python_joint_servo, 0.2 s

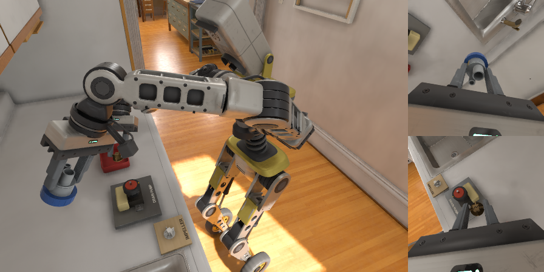R joints 60 31 -37 106 -111 86 0, 510 -70 143, 40 56 -72, 82 -57 0, 32. L joints 133 16 -126 53 -58 68 141, 643 158 316, 56 -6 -82, 77 40 50, 41. Torso joints 406. Base. Camera 594 566 665, -43 -66 -61, -84 54 1
right.servo_j([1.045, 0.537, -0.645, 1.852, -1.932, 1.500, 0.007])
right.gripper.move(0.032)
left.servo_j([2.325, 0.276, -2.207, 0.922, -1.007, 1.182, 2.466])
left.gripper.move(0.041)
torso.move(0.406)
base.move(0.000, 0.000, 0.000)

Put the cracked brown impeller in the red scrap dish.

right.servo_j([0.977, 0.613, -0.606, 1.931, -2.009, 1.504, 0.122])
right.gripper.move(0.000)
left.servo_j([2.325, 0.275, -2.207, 0.919, -1.006, 1.185, 2.464])
left.gripper.move(0.031)
torso.move(0.405)
